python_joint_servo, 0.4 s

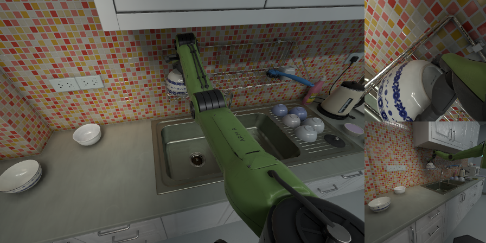R joints 76 17 39 -77 -10, 754 -377 338, -2 -17 -98, 99 -15 1, 96, tips 15 -20 117, 21 122 112, 4 122 116, -13 116 116. Torso joints 771. Base. Head -29 43. Camera 123 -40 702, 64 -35 -68, -48 -88 0
arm.servo_j([1.332, 0.301, 0.677, -1.347, -0.172])
arm.gripper.move(0.096)
arm.move_thumb(0.015, -0.020, 0.117)
arm.move_index(0.021, 0.122, 0.112)
arm.move_middle(0.004, 0.122, 0.116)
arm.move_ring(-0.013, 0.116, 0.116)
torso.move(0.771)
base.move(0.000, 0.000, 0.000)
head.move(-0.500, 0.750)

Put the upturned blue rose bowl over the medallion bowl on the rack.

arm.servo_j([1.333, 0.298, 0.664, -1.342, -0.171])
arm.move_thumb(0.014, 0.004, 0.124)
arm.move_index(0.020, 0.110, 0.117)
arm.move_middle(0.005, 0.108, 0.119)
arm.move_ring(-0.012, 0.113, 0.117)
